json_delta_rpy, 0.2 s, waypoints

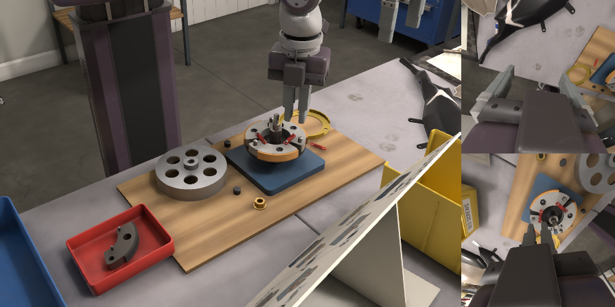R 466 77 132, 1 0 -100, -78 -62 -1, 14. L 403 400 193, 1 1 -100, 18 -98 -1, 94. Base. Camera 1022 -412 596, -68 42 -60, 54 84 -2

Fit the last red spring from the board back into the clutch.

{"right": {"position": {"x": -7.3, "y": 56.5, "z": -26.2}, "rotation": {"roll": -0.5, "pitch": 0.4, "yaw": 48.1}}, "left": {"position": {"x": -0.3, "y": -0.2, "z": 0.3}, "rotation": {"roll": -0.1, "pitch": 0.0, "yaw": -0.7}}, "base": {"forward": 0.0, "left": -0.2, "turn_left": 0.0}}
